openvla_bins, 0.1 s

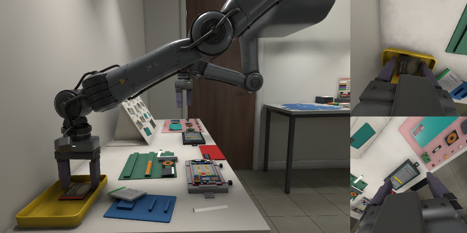R 49 -63 1030, 3 98 17, 50 -16 85, 94. L -248 174 532, -1 99 16, 100 1 -1, 66. Base. Camera 273, -3 -99 -17

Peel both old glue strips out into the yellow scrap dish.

128 128 128 128 128 128 255 128 125 127 128 128 128 196 128 128 128
